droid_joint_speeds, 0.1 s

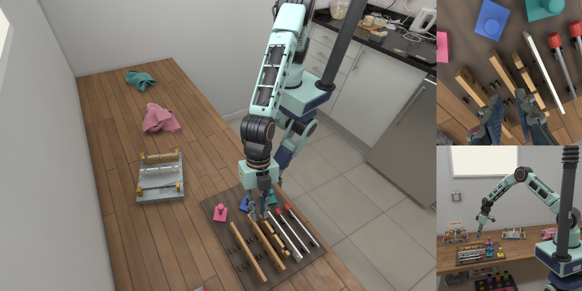R joints -29 46 2 83 17 39 -48, 549 380 125, 9 30 -95, -92 39 3, 20. Torso joints 404. Camera 855 566 765, -42 -55 -72, -80 60 2

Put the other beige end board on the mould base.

[0.05, 0.29, 0.34, -0.21, 0.04, -0.09, -0.72, 0.85, 0.008]
